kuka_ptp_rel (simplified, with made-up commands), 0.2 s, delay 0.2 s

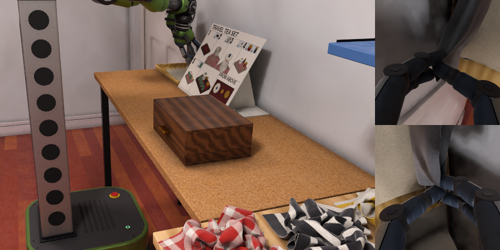R joints -41 22 60 7 -85 38, 531 132 882, 54 7 -84, 84 -1 54, 0, tips 0 -1 143, 12 9 147, -12 13 144. L joints 12 5 92 2 -104 -13, 553 296 931, 55 -6 -83, -83 -2 -55, 0, tips 0 3 140, 12 -2 147, -12 -10 142. Torso joints 781. Base. Camera -164 -1586 1263, 34 87 -35, 94 -35 3

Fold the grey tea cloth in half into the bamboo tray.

R: PTP_REL {A1 0.04, A2 -0.12, A3 -0.58, A4 0.43, A5 0.20, A6 -0.14}
L: PTP_REL {A1 -0.06, A2 -0.25, A3 -1.27, A4 -0.32, A5 0.94, A6 0.00}
